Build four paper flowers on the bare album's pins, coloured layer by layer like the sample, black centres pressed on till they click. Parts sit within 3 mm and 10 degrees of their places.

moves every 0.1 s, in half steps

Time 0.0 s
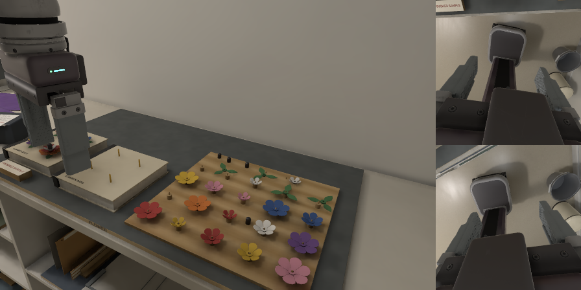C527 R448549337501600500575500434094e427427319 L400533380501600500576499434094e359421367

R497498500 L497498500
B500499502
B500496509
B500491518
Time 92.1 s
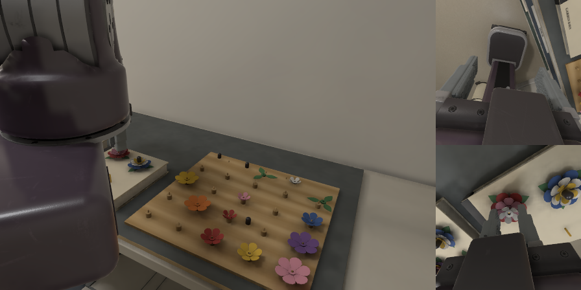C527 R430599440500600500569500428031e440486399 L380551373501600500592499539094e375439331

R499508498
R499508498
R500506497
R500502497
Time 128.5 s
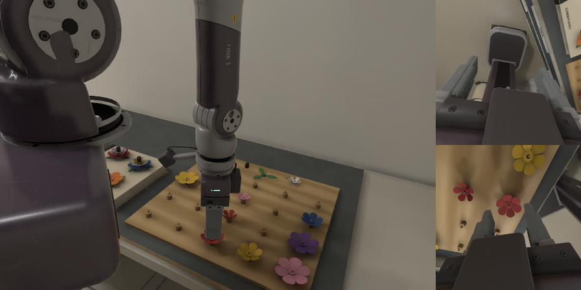C527 R499602365500600500503500400050e490476356 L381551373501600500592499539094e375439331

R498516497
R499520498
R502518499
R500516497
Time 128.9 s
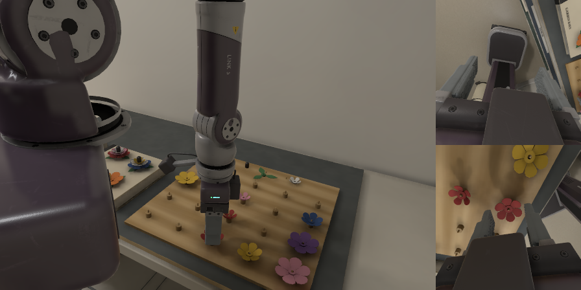C527 R499606364500600500503500400050e492479357 L380551373501600500592499539094e375439331

R499514498e517514515 Le500500500
R497512500e519510518
R499508498e514508512
R499504498e505504504
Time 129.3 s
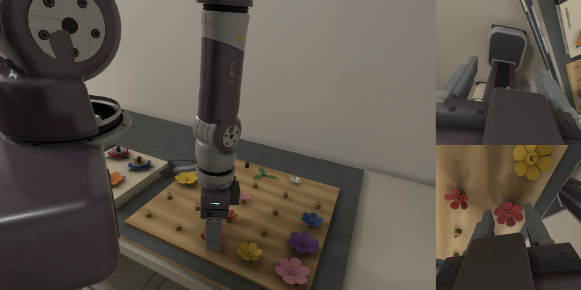C527 R499609365500600500503500400050e494482360 L380551373501600500592499539094e375439332

Re502502499
hold
R499498498500500500495
hold
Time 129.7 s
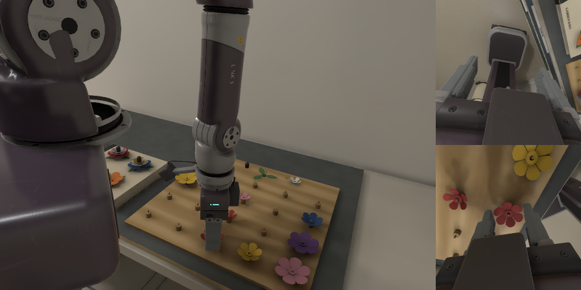C527 R499609364500600500503500400045e495482360 L380551373501600500592499539094e375439331

hold
hold
hold
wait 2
R499498498500500500497
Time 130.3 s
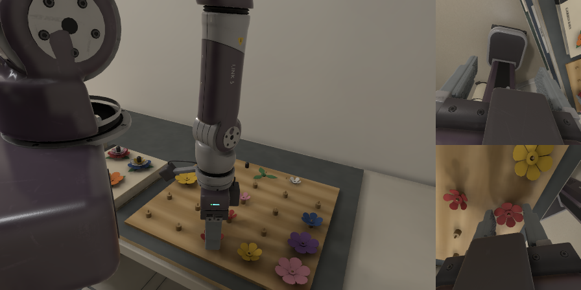C527 R499609364500600500503500400045e494482360 L380551373501600500592499539094e375439331

R499498498500500500496
hold
hold
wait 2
R500484497e490486490
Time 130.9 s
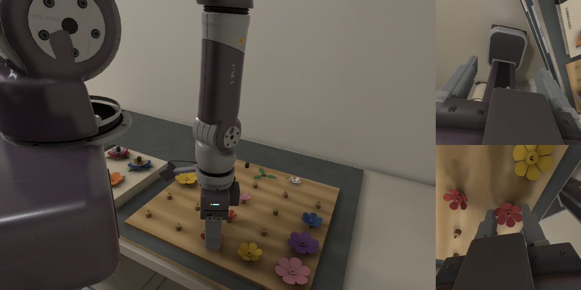C527 R499609364500600500503500400042e494482360 L380551373501600500592499539094e375439331

R499466498e474472477
R494446502500494500500e464454473
R485434507500488500500
R462438522500482500500
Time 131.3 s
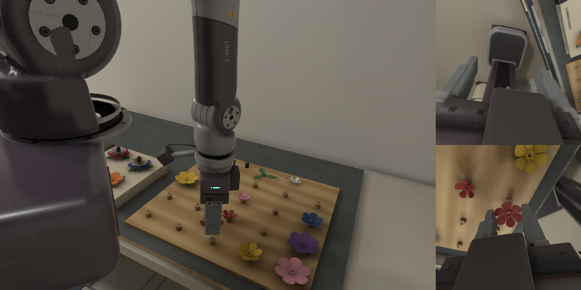C527 R498599365500600500507500400042e488473356 L380551373501600500592499539094e375438332

R437454539500480500500
R421474551500478500500
R413490555500476500500
R412498556500476503500
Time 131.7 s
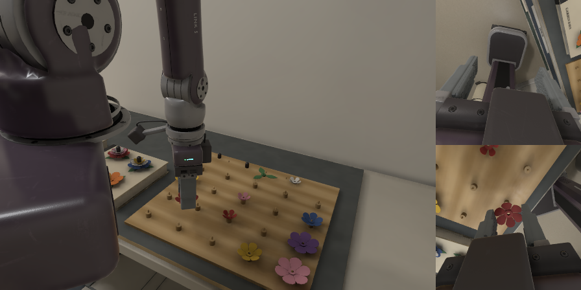C527 R483593375501600500523500403042e475467361 L380551373501600500592499539094e375439332

R410500557500476503500
R410500557501478502500
R412498556501478502500
R409498556501476502500
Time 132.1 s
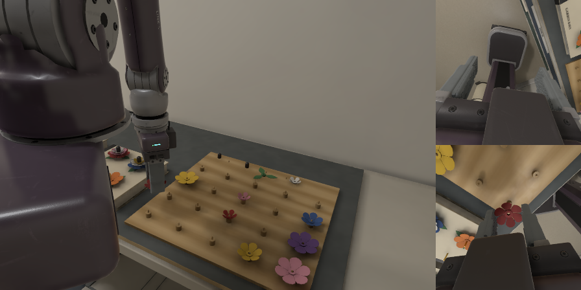C527 R465593387501600499538499408042e462468368 L380551373501600500592499539094e375439332

R409500556501476502500
R409504556502476503500
R413508555501478504500
R421510548500478503500
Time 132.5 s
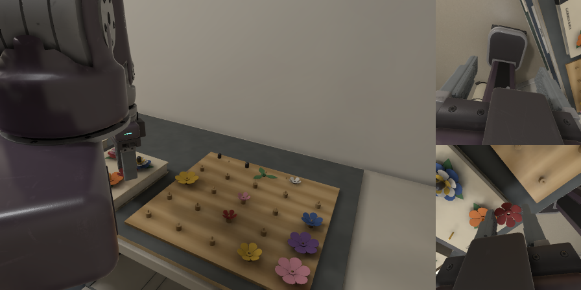C527 R446593399501600500553499415042e450471374 L380551373501600500592499539094e375439332

R431512541501478502500
R446512532501480502500
R463510521501484502500
R480504510
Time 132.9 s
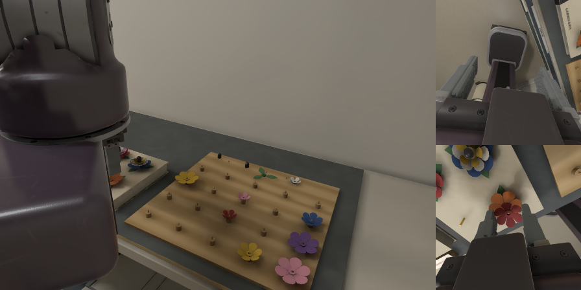C527 R435596406501600500564499423042e443476377 L380551373501600500592499539094e375438332

R494500502501496502500
hold
hold
R499498498
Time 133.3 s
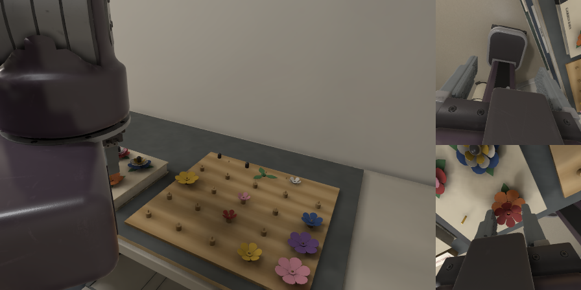C527 R434596407500600500566500425042e443476377 L380551373501600500592499539094e375438332

R499500498
R499504498
R499508498
R499510498
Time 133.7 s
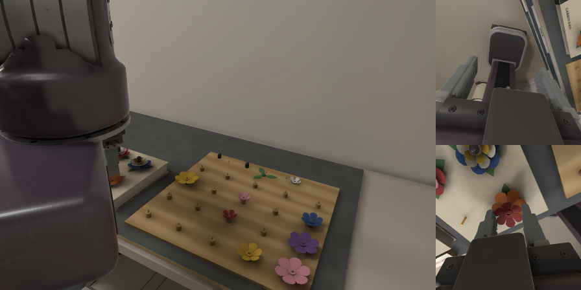C527 R434597407500600500566500425042e443477378 L380551373501600500592499539094e375438332

R500508497
R500506497
R500508497
R500512497
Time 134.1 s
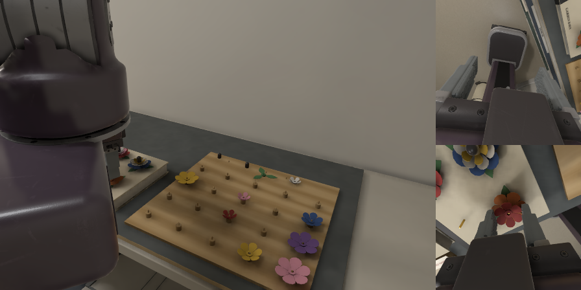C527 R434600407500600500566500425042e442479379 L380551373501600500592499539094e375438332

R500514497
R499512498
R499510498
hold
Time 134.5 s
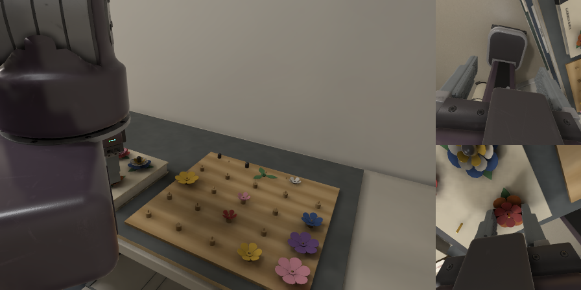C527 R434603407500600500566500425042e442481380 L380551373501600500592499539094e375438332

R500500497
hold
hold
R499498498500500500508
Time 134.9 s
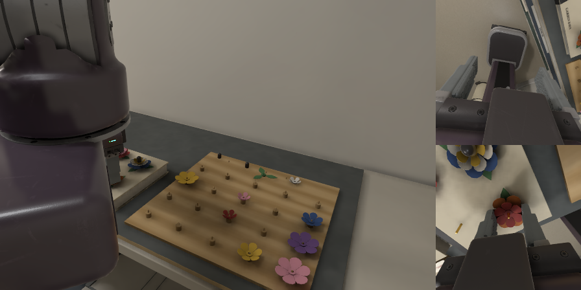C527 R434603407500600500566500425042e442481380 L380551373501600500592499539094e375438332

hold
hold
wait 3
R502480499
R504464499
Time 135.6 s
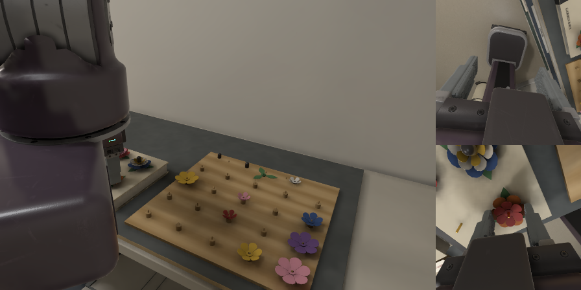C527 R434601407500600500566500425050e442480379 L380552373501600500592499539094e375438332

R524452502
R548452503500500500488
R576468510500498500500
R595488512500496500500
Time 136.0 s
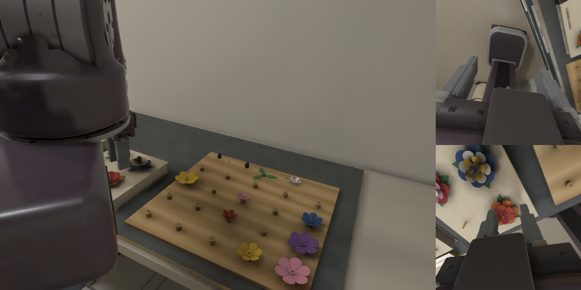C527 R443593408500600500566501425038e449473377 L380551373501600500592499539094e375438332

R608498512500494500500
R608500512499492498500
R607500511499490498500
R607500511500490497500
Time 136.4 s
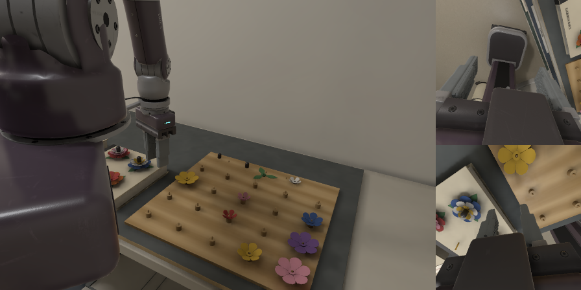C527 R466593411499600500570501429038e463474379 L380551373501600500592499539094e375438332

R608498512502490499500
R608498512500490497500
R608498512500490497500e560518499
R608500512500492497500e559524497 Le499504496
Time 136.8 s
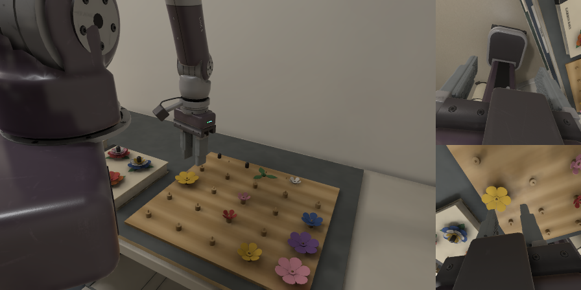C527 R489592415499600500575501434038e477476379 L380551373501600500592499539094e375439332

R608500512500492500500e560524499
R608498512502490499500e558526500 Le500498500
R608500512500490497500
R608500512500490497500
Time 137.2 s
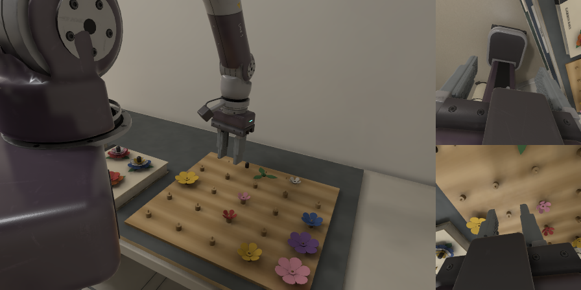C527 R511593418499600500579501439038e489482379 L380551373501600500592499539094e375439331

R608506512500490497500
R608512512500490497500
R608520512502490499500
R604526510502490499500
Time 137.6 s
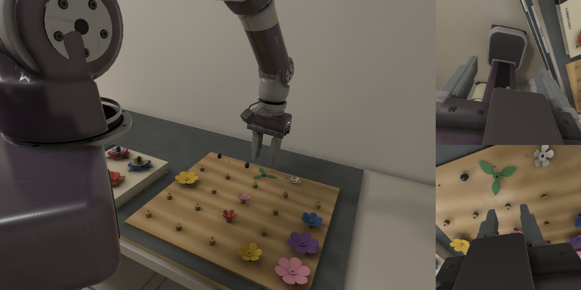C527 R534595421499600500583501445038e501492380 L380551373501600500592499539094e375439331

R594526510500490497500
R583524509500490497500e545570506 Le501500502
R563520507500492497500e535554506 Le501500502
R542514503502494499500e525540503 Le501500502
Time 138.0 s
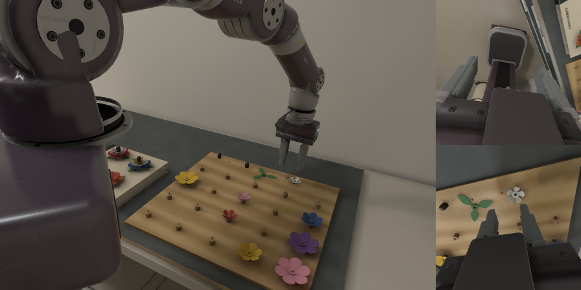C527 R551600423499600500587500450038e511505381 L380551373501600500592499539094e375439331

R521506501e514522502
hold
R500498497
hold
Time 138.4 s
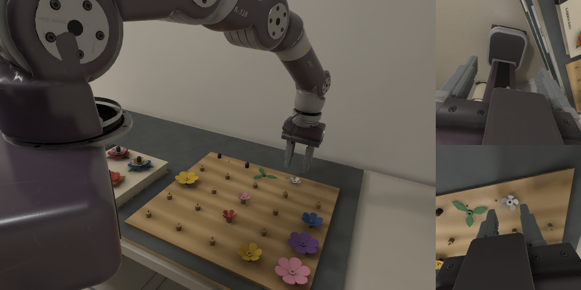C527 R554601423499600500588501452038e512508381 L380551373501600500592499539094e374439331

R499500496
R500512497
R502522496e505518504
R503528498e506522505 Le502500499
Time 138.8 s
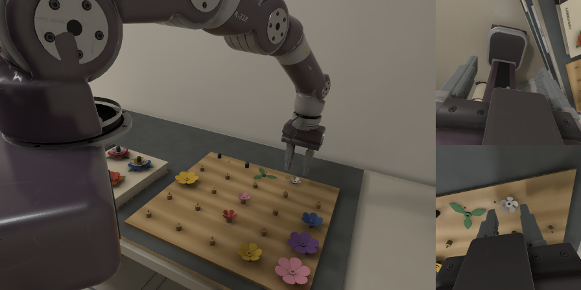C527 R555604423500600500588500452038e513510381 L380551373501600500592499539094e375439331

R502528496e505526504 Le500498500
R500526497e501528502 Le501498502
R500520497
R499514498
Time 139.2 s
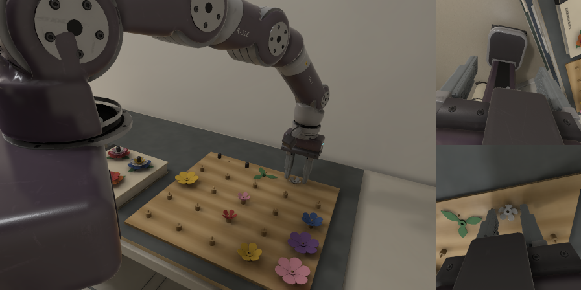C527 R555610423499600500588500452038e514515382 L380551373501600500592499539094e375439331

R499510498
hold
hold
R498498497500500500495
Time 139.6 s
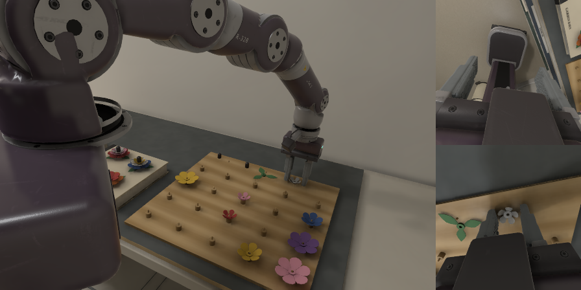C527 R555611423500600500588500452038e514517382 L380551373501600500592499539094e375439331

hold
hold
hold
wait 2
R499498496499500498497
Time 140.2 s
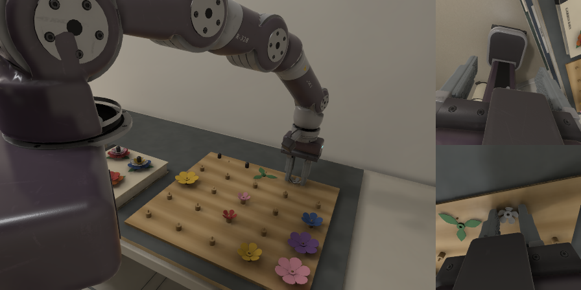C527 R555611423499600500587501452032e514517382 L380551373501600500592499539094e375439331

hold
hold
R499498498
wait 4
R499482498
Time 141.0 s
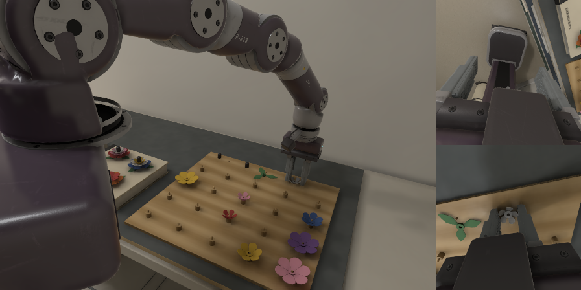C527 R555611423500600499588500452030e513517382 L380551373501600500592499539094e375439331

R499464498
R498442497
R489428496
R464424493
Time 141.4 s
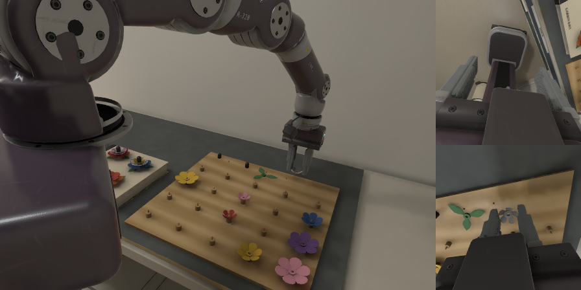C527 R555601423500600500587500452030e513505382 L380551373501600500592499539094e375439331

R433436489501498502500
R409460484501494502500
R397480484498494501500
R392494482498494501500
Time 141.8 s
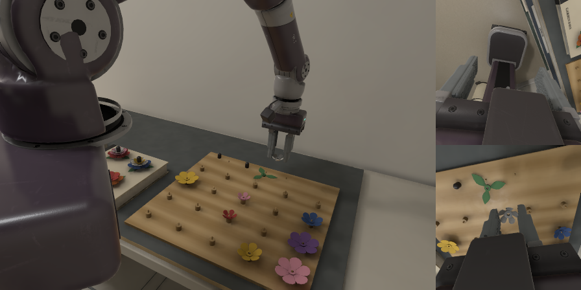C527 R538592421501600500589500454030e505486383 L380551373501600500592499539094e375439331

R394498484498492501500
R392498482498492501500
R391498483498494501500
R392496482500494503500
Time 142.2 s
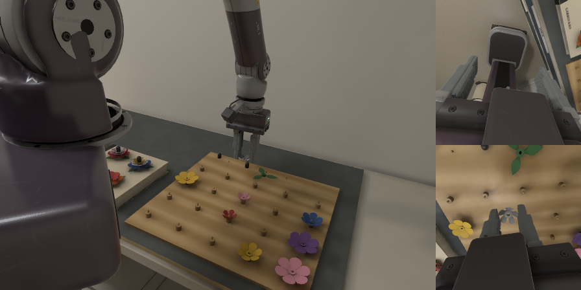C527 R516592418501600500591499459030e494478384 L380551373501600500592499539094e375439331

R392498482501492502500
R392498482500492500500
R391498483498494501500
R391498483500494503500
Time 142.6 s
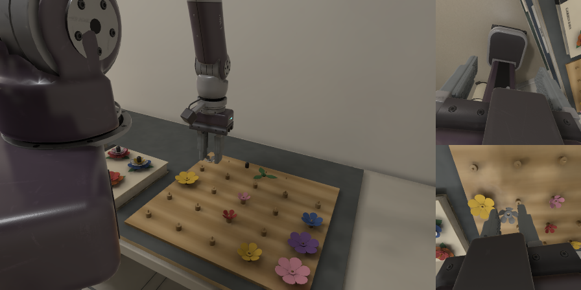C527 R493592415501600500593499463030e481472386 L380551373501600500592499539094e375439331

R392498482500492503500
R394498484500492500500
R394498484500492500500
R391498483500494503500
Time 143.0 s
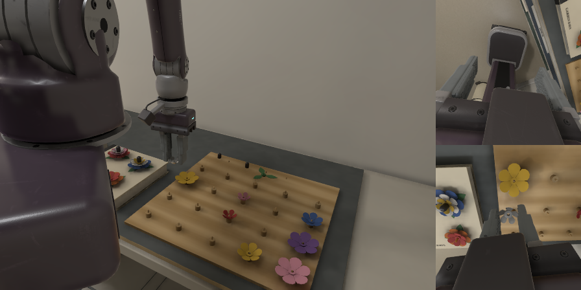C527 R471592412501600500595499468030e467470387 L380551373501600500592499539094e375439331

R392500482500494503500
R394502484501492502500
R397506484500492500500
R403510486498494501500
